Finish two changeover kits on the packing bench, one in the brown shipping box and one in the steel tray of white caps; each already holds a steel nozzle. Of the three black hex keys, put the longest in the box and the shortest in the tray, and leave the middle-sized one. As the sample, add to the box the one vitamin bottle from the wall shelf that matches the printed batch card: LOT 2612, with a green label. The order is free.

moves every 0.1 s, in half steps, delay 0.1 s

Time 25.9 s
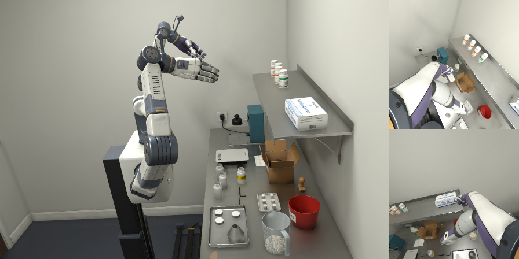C524 R501576548540560569590489458096t515488623i521606624m504606625r487607622l472604602e464614471 L498582676562565456464474411096t515512623i521394624m504394625r487393622l472396602e420617690

hold
Lm500502500
Li498500500m500519499r500511501l500502501
Li496500500m500544485r500542494l502524507
Li495500500m502556462r502564467l506554496
Lm502543456r503552448l507562468
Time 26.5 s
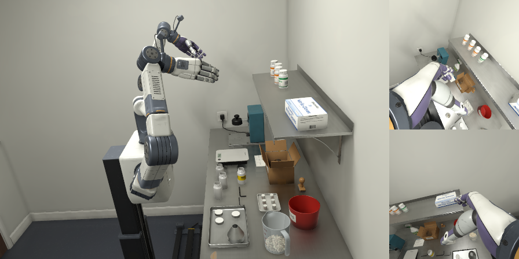C524 R501576548540560569590489458096t515488623i521606624m504606625r487607622l472604602e464614471 L498582676562565456464474411092t515512623i519394624m504415623r487408622l472401605e420617690

Li498500500m502519468r502524454l504539454
Lm501505486r501504475l502513462
Lm500501494l500499483
Lm500500495r500500498
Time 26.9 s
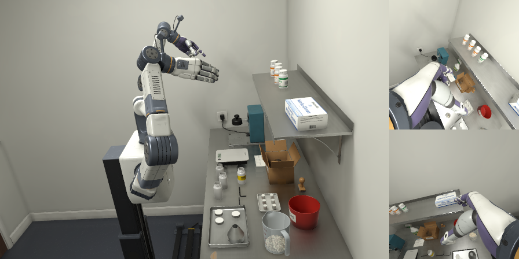C524 R501576548540560569590489458096t515488623i521606624m504606625r487607622l472604602e464614471 L498582676562565456464474411071t515512623i516395624m506457579r490460569l478461563e420617690

L501502502r500500498
L503508510l501500499
L507518523
L513532538499500503500
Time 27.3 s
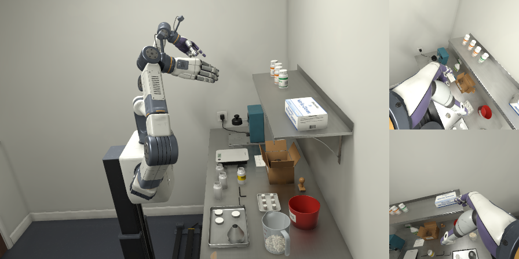C524 R501576547540560569590489458096t515488623i521606624m504606625r487607622l472604602e464614471 L498583677562565456464474410072t515512623i516395624m506456574r490460566l479461560e420617691

L519548551500500504500e498532528
L526566561499500507500e497542535
L533582566499504507500e501552542
L542600566500506509500e509564549
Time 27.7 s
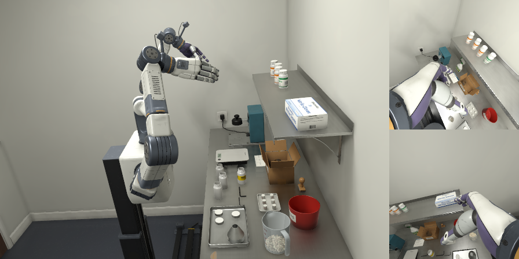C524 R501576547540560569590489458096t515488623i521606624m504606625r487607622l472604602e464614471 L503594688559567456464472411072t515512623i516395624m506456574r490460566l479461560e420624697

L552618559503510510500e515574551
L561632545504516512500e523582551
L570648527504522512500e534592550
L578658503506528512500e543596545
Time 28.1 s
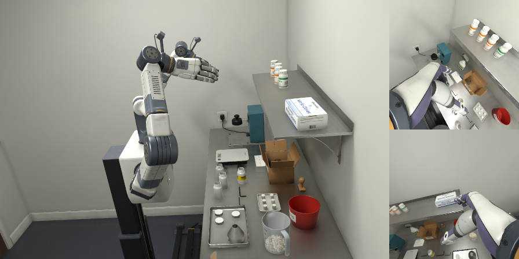C524 R501576548540560569590489458096t515488623i521606624m504606625r487607622l472604602e464614471 L513620699550572451458471414072t515512623i516395624m506456574r490460566l479461560e424639707

L583662474508536512500e553598538
L586666443510542511500e563600531
L583664420513542509500e573596521
L579660413520536508500e581586513
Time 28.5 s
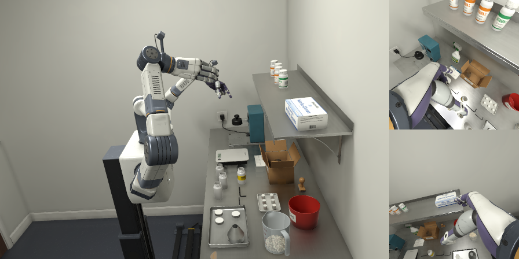C524 R501576548540560569590489458096t515488623i521606624m504606625r487607622l472604602e464614471 L528650694533577445442471424072t515512623i516395624m506456574r490460566l479461560e435659716

L575652422527528509500e583578501
L570642434533518508500e583570496
L562630437536514504500e581560488
L553608431538514499500e576548482
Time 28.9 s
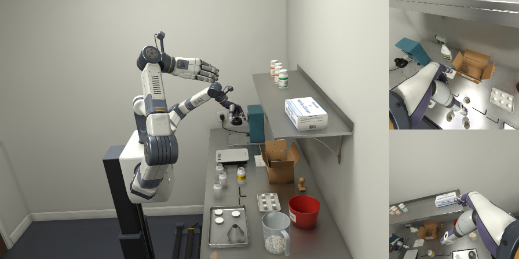C524 R501576548540560569590489458096t515488623i521606624m504606625r487607622l472604602e464614471 L543682678517588455428480434072t515512623i516395624m506456574r490460566l479461560e452676716

L545592421538516494500e576540477
L539576413538520490500e572534475
L533560410534522487500e571528471
L526548409530522485500e565524469
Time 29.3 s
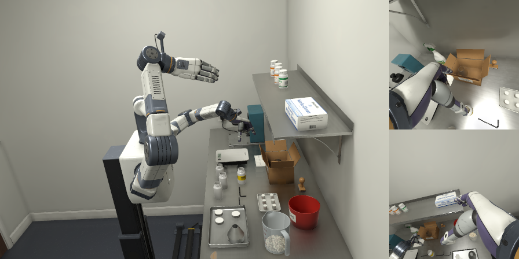C524 R501576548540560569590489458096t515488623i521606624m504606625r487607622l472604602e464614471 L554704661516597480419502442072t515512623i516395624m506456574r490460566l479461560e467685712

L518536412527522482500e555520472
L512526418522522482500e549512473
L506518423519520484500e546512472
L502512434515518486500e537508477
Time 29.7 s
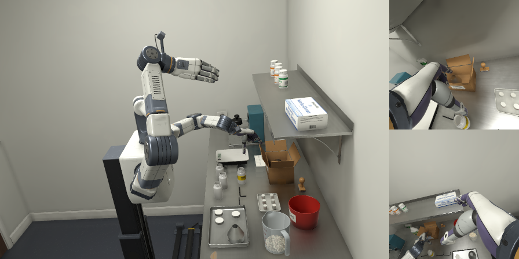C524 R501576547540560569590489458096t515488623i521606624m504606625r487607622l472604602e464614471 L557710645525597494413519455072t515512623i516395624m506456574r490460566l479461560e479689706

L500508446512516487500e529504478
L500504460509512491500e523500484
L498502474505508493500
L498502487
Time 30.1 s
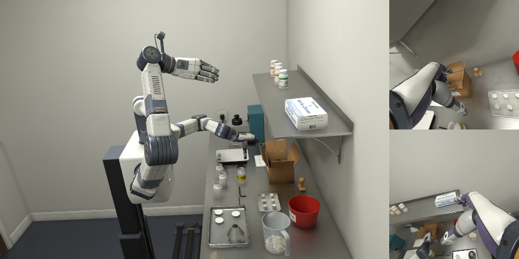C524 R501576547540560569590489458096t515488623i521606624m504606625r487607622l472604602e464614471 L558712633533594500411532468072t515512623i516395624m506456574r490460566l479461560e486690701

L500500496
L500500500
hold
hold
L496510497500502500500t500496501i500504501
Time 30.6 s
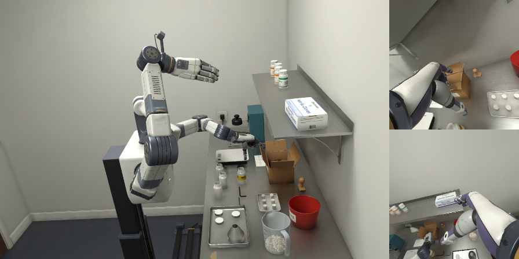C524 R501576548540560569590489458096t515488623i521606624m504606625r487607622l472604602e464614471 L558712632534594500411533470072t515512623i516395624m506456574r490460566l479461560e487691701

L492524493500504500500t500488501i499511501
L485540488501506497500t500489501i500512501
L481552485500510496500t500488499i500514495
L477564480500512496500t500490494i500513488
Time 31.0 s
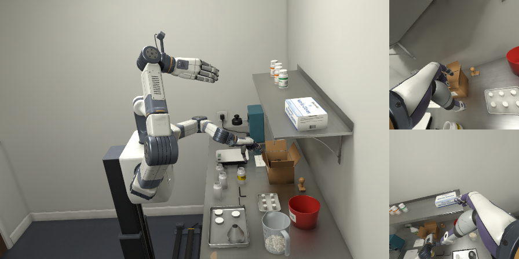C524 R501576547540560569590489458096t515488623i521606624m504606625r487607622l472604602e464614471 L556718630536593499410534473055t515501624i515406625m506456574r490460566l479461560e486692701

L473570478501512497500t500488487i501513483
L469574475499514498500t501488484i501510487e482522505
L469574475500514500500t501489488i501510494
L470574477500514500500t501487493i501510498
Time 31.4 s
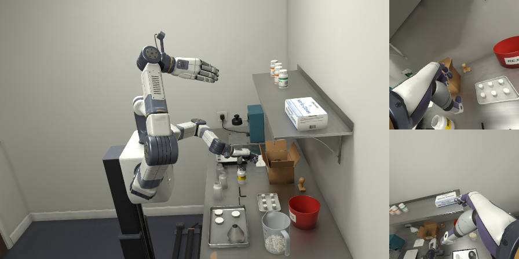C524 R501576548540560569590489458096t515488623i521606624m504606625r487607622l472604602e464614471 L551731626537593496409536480034t516488613i516422609m506456574r490460566l479461560e482698702

L469574475499514503500i501512500
L469572475498514505500t501489499i501507500
L469570475500514509500i501505500
L467570474500516513500i501504500e497516495
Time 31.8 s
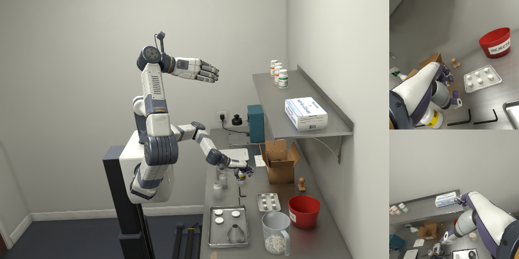C524 R501576548540560569590489458096t515488623i521606624m504606625r487607622l472604602e464614471 L544748620534594492406533490013t517473607i517435608m506457574r490460566l479461560e479703702

L465564475500516518500t500499500i500501500e502510495
L470550480500514522500t500499498i501508497m500500499r500500499l500500498
L474540484500510527500t500500499i500501500m501500500r500499500l500500499
L479528486500508527500t501496498i501505498m500500499r500500499
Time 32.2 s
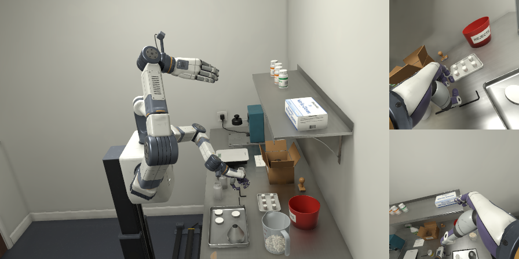C524 R501576547540560569590489458096t515488623i521606624m504606625r487607622l472604602e464614471 L537760616520597489402520500007t517470606i518440607m506457574r490460566l479461559e479706701

L483524488500508527500t501489496i501509496m500500497r500500497l500500498
L487526491501508524500t500499501i499498501m500500501r500500501l500500501
L488530495502504517500r500500501
L492528497501502511500m500500502
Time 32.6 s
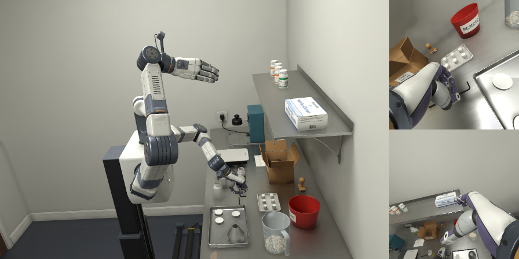C524 R501576547540560569590489458096t515488623i521606624m504606625r487607622l472604602e464614471 L532766613502599489400503506000t518464604i519443606m506457573r490460565l479461559e481706700

L497524499
L500516500
L500512500
hold
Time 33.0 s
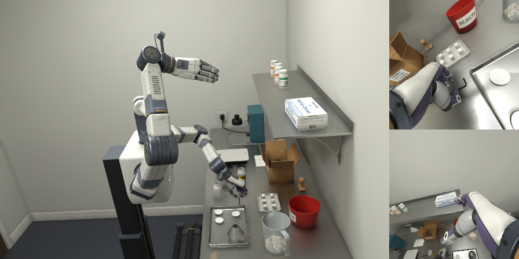C524 R501576548540560569590489458096t515488623i521606624m504606625r487607622l472604602e464614471 L532770613499599489400499506006t518468606i518438608m506457574r490460566l479461560e482708698

L500502500
hold
hold
L500514500
L498530501
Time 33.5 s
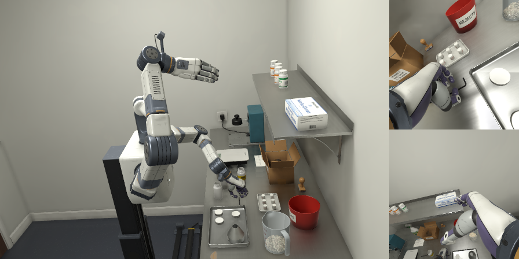C524 R501576548540560569590489458096t515488623i521606624m504606625r487607622l472604602e464614471 L532771613499599489400500506006t518468606i518438608m506457574r490460566l479461560e482708698

L498538501
L500536500500502500500e500508496
L500530500
L500522500
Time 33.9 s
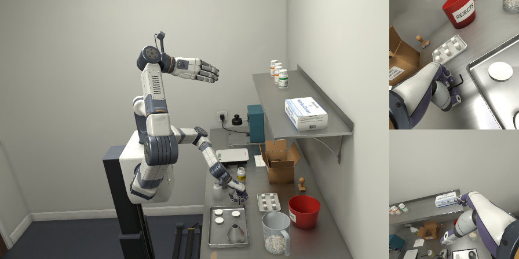C524 R501576548540560569590489458096t515488623i521606624m504606625r487607622l472604602e464614471 L531778613499599490400499507006t518468606i518438608m506457574r490460566l479461560e481711697

hold
hold
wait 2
Lt500495501i501504501
hold
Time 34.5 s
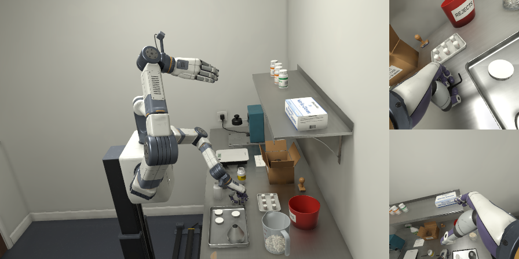C524 R501576548540560569590489458096t515488623i521606624m504606625r487607622l472604602e464614471 L532780613499599490400500507005t518468606i518438607m506457574r490460566l479461560e481711697

Lt500496500i501504500
Li500505500
Lt500499500i500505500
Lt500504500
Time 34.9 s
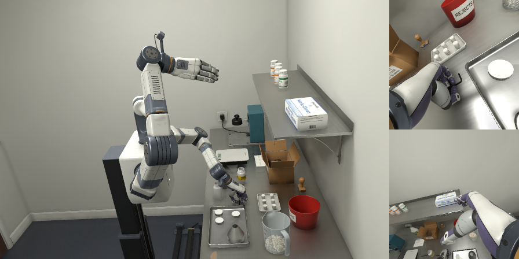C524 R501576547540560569590489458096t515488623i521606624m504606625r487607622l472604602e464614471 L532780613499599490400500507000t518463606i519443607m506457574r490460566l479461560e481711697

Li500504500
L498504501t500500499i500501500l500500499
Lt500495499i500502499m500500497r500500497l500500497
Lt501494498i501502498l501500497
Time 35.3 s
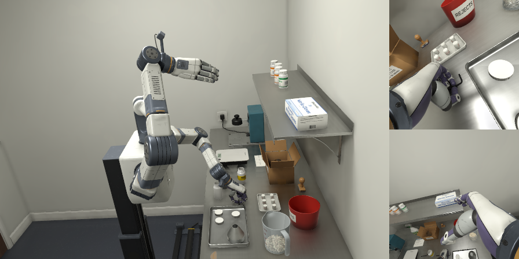C524 R501576547540560569590489458096t515488623i521606624m504606625r487607622l472604602e464614471 L532780613499599489400500507000t518466606i519448607m506457574r490460566l478461560e481711697

Lt501495498i501503498m500500497r500500497
Lm500500497r500500497l501499498
Lt500496499m500500497l501499498
Lm500500497r500500497l500500498
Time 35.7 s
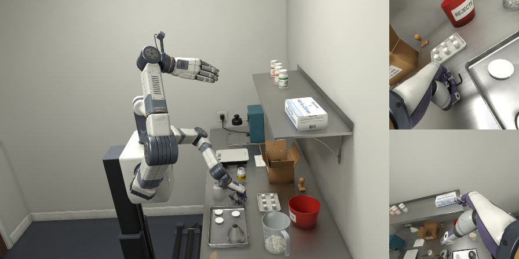C524 R501576548540560569590489458096t515488623i521606624m504606625r487607622l472604602e464614471 L532780613499599489400500507000t518462605i520448606m506457570r490460563l479461556e481711697

Li500504499m500500497r500500497l500500498
hold
L500494500m500500497r500499497l500499498
L500486500
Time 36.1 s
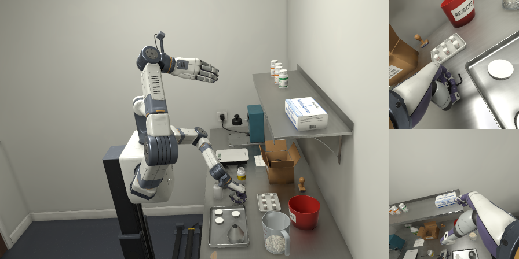C524 R501576547540560569590489458096t515488623i521606624m504606625r487607622l472604602e464614471 L531780613499599489400500507000t518462605i519448607m507457567r490460559l479460554e481711697

L500480500499500498500
L499476498500500496500t500497499m500499498r500499499l500499498
L497472495500502491500t500498500i500502499m500499500r499498500l500499500
L496470488499504485500m500499502r499499501l500500501
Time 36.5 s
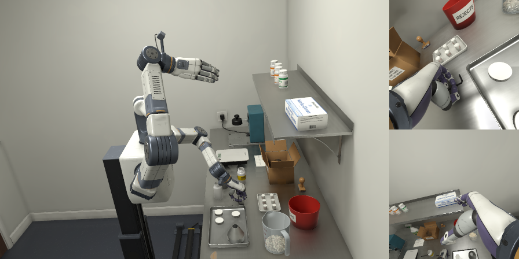C524 R501576548540560569590489458096t515488623i521606624m504606625r487607622l472604602e464614471 L531776613500599489400501507000t518462606i519448607m507456564r490459557l478459552e481710698

L494472483496508475500t500498499m500500503r500500502
L488476477495510469500l501501502
L486480473494512465500m500500502r500500502
L486484467495514464500e485522496
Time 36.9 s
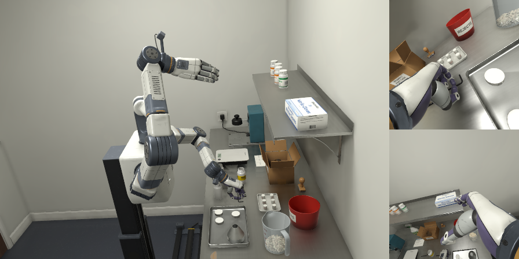C524 R501576547540560569590489458096t515488623i521606624m504606625r487607622l472604602e464614471 L531771610513598488402514511000t518462606i519448608m507456566r490458558l478459553e478711699

L485486456495516464500e493526490
L484488446497520468500
L478492426500526482500
L476498413506530499500
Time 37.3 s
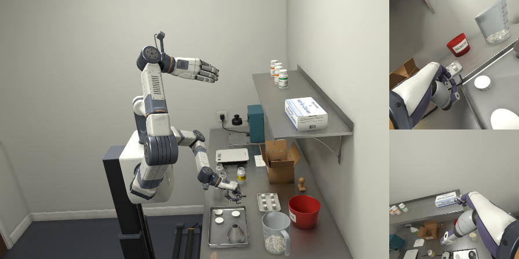C524 R501576548540560569590489458096t515488623i521606624m504606625r487607622l472604602e464614471 L528767601537591481411541522000t518462606i519448608m507456567r490458560l479459554e476717697

L480502412509530513500e558512451
L484506420512526523500
L486508428513524529500i501503498
L485510436514522531500t500497499m500500499r500500499
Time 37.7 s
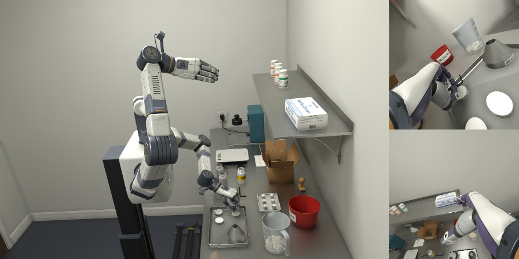C524 R501576548540560569590489458096t515488623i521606624m504606625r487607622l472604602e464614471 L524768583527594480415534541000t518462606i519448608m507456567r490458560l479459554e487721687

L488516441514518531500i501504497m500500498r500500498l500500499
L489522447512516528500t500496498m500500497r500499498l500499498e553488444
L491530460509514522500i501505497r500499498
L495536473507510514500m500499498r500499498l500499498
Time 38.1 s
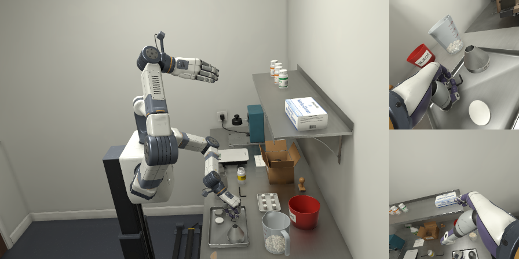C524 R501576548540560569590489458096t515488623i521606624m504606625r487607622l472604602e464614471 L520771571504599487417511555000t518462606i519448608m507456566r490458559l478459553e498719675

L498534487504504507500m500499498r500499498
L498524496t500498499i500503498m500500499r500500499
L498512501t500499499i499502498m500501502r500500501l501501501
Lm500501503r500501502l501501502
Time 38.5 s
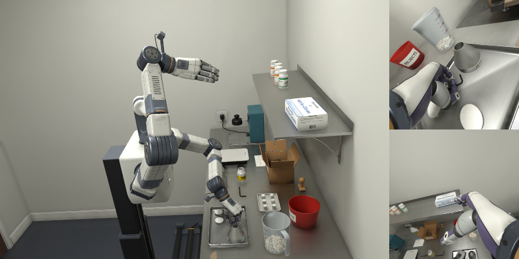C524 R501576547540560569590489458096t515488623i521606624m504606625r487607622l472604602e464614471 L519778568497599490419503559000t518462606i520448608m507455563r490457556l478458551e501720670

Lm500500503r500501503
Lm500500502l500501502
hold
Lt500499500i500501500
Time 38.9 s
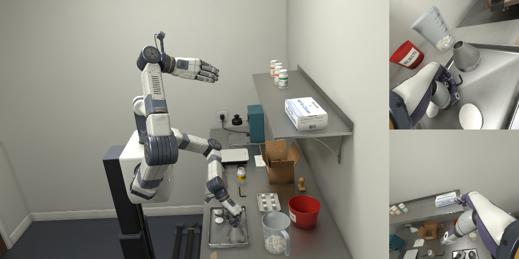C524 R501576547540560569590489458096t515488623i521606624m504606625r487607622l472604602e464614471 L519778568497599490419504559000t517462606i519448607m507456566r490459560l479460554e500720671

Lt500500501i500500501m500500499r500500499l500499499
Lt500502500i500498500
Lt500505501i500496499
Lt500508501i499490499m500500502r500500501l501500501
